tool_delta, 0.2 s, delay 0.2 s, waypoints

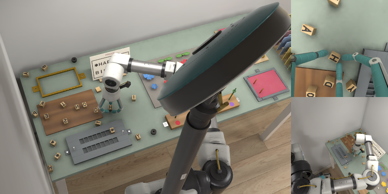R 13 1550 831, 0 100 0, 1 0 -100, 30, tips 0 -38 200, 11 6 199, -11 6 199. Base. Camera 1572, 10 86 50, 99 -11 0

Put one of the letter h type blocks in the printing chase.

R500500500500500501488t500507501i494497501m506497501
